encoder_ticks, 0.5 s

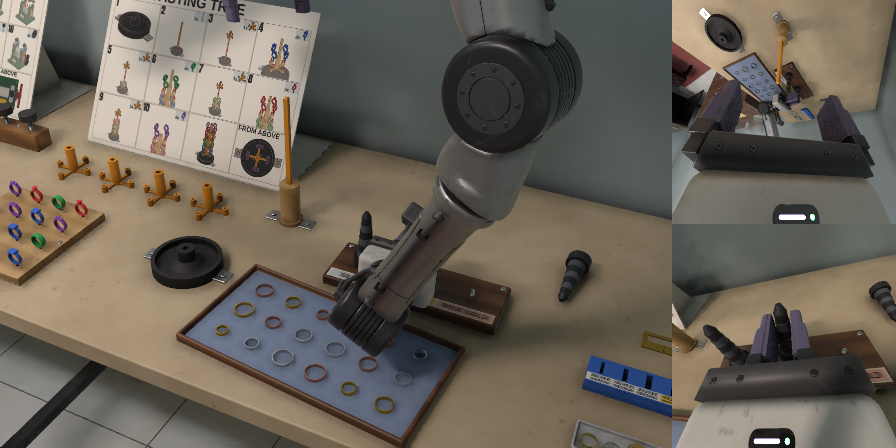R joints -16 26 -73 56 -100 -90 -27, 118 -272 85, 99 -11 -5, -11 -99 0, 19. L joints 23 20 -62 118 46 -102 117, 279 13 319, -20 -18 -96, 67 -74 0, 94. Torso joints 726. Base. Camera -669 -430 670, 77 27 -57, 34 -94 0
1868,2348,1221,2683,905,1020,1743,19,2310,2281,1339,3394,2573,889,3380,94,726,0,0,2048

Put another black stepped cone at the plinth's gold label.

1865,2340,1219,2672,903,1018,1750,0,2310,2281,1339,3395,2573,888,3381,94,726,0,0,2048
